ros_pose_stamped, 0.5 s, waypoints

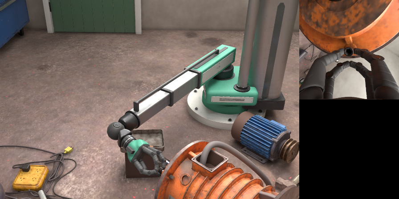R 386 918 293, -71 67 -21, -51 -29 81, 17, tips 19 -16 146, 18 17 145, -18 6 143, -18 -4 143. Camera 349 1907 1184, 6 -86 -51, -100 -6 -1
pose: {position: {x: 0.3861, y: 0.9181, z: 0.2930}, orientation: {x: 0.505, y: -0.591, z: -0.626, w: 0.069}}
gripper: {position: 0.0170}
thumb: {thumb_x: 0.0188, thumb_y: -0.0160, thumb_z: 0.1458}
index: {index_x: 0.0184, index_y: 0.0170, index_z: 0.1455}
middle: {middle_x: -0.0184, middle_y: 0.0055, middle_z: 0.1429}
ring: {ring_x: -0.0184, ring_y: -0.0043, ring_z: 0.1432}

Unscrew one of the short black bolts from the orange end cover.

pose: {position: {x: 0.3787, y: 0.9112, z: 0.2992}, orientation: {x: 0.669, y: -0.375, z: -0.624, w: -0.154}}
gripper: {position: 0.0131}
thumb: {thumb_x: 0.0187, thumb_y: -0.0167, thumb_z: 0.1459}
index: {index_x: 0.0184, index_y: 0.0174, index_z: 0.1458}
middle: {middle_x: -0.0184, middle_y: 0.0056, middle_z: 0.1429}
ring: {ring_x: -0.0184, ring_y: -0.0044, ring_z: 0.1433}
